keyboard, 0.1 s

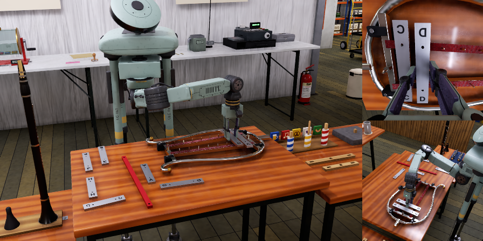R 219 662 1552, 0 100 0, -96 0 -29, 29. Base. Camera 719, -1 35 94, 100 2 0

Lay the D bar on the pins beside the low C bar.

> f3 x12
